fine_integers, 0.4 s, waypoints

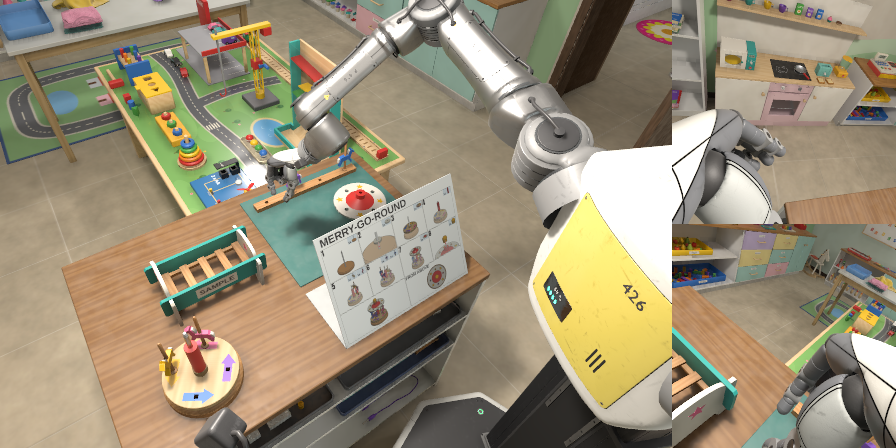R 526 -575 220, 16 16 -97, 69 -72 0, 14, tips 15 30 134, 16 72 136, 7 47 80, -11 43 71. L 658 137 559, 13 -73 -67, -86 -42 30, 104, tips 9 10 133, 25 -112 135, 7 -113 135, -11 -113 131. Base. Camera 540 265 1009, -13 -67 -73, -99 16 3
52587,-57519,21974,-28196,-11307,-3227,1354,1512,2969,13418,1641,7191,13591,707,4694,7972,-1073,4319,7089,65795,13718,55863,21166,-11384,6561,10370,877,990,13309,2492,-11247,13485,650,-11255,13532,-1138,-11321,13130,0,0,0

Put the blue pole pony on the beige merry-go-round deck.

42806,-69284,21221,-29551,-8339,-2979,1443,1471,2918,13417,1624,7166,13584,694,4732,7957,-1074,4312,7089,65777,13695,55881,21165,-11387,6575,10370,877,987,13311,2493,-11249,13484,650,-11251,13532,-1138,-11320,13130,-15,-5,3
